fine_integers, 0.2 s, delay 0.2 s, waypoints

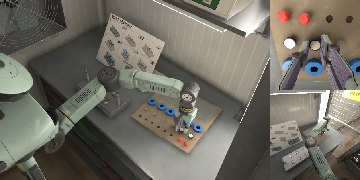R 732 -331 38, 0 0 -100, -12 99 0, 23. Camera 33 -721 1074, 49 50 -71, 71 -70 0
73151,-33055,3830,-1899,31357,-20,2282

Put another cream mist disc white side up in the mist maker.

72660,-30649,9884,-1905,31358,-45,1617
